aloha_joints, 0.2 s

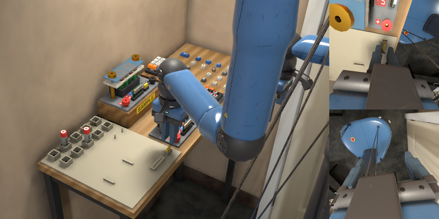R joints 1 -47 129 0 -82 -1, 151 -216 98, 0 0 -100, 0 -100 0, 94. L joints -30 -7 99 0 -92 -56, 352 59 64, 0 0 -100, -100 -7 0, 16. Torso joints 833. Base. Camera -169 864 876, 45 -67 -60, -82 -58 3
[-0.520, -0.115, 1.725, 0.003, -1.609, -0.980, 0.17, 0.010, -0.818, 2.252, 0.000, -1.434, -0.009, 1.00, 0.833, 0.000, 0.000, 0.000]

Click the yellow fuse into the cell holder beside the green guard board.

[-0.525, -0.114, 1.701, 0.002, -1.586, -0.976, 0.17, 0.010, -0.818, 2.252, 0.000, -1.434, -0.009, 1.00, 0.833, 0.000, 0.000, 0.000]
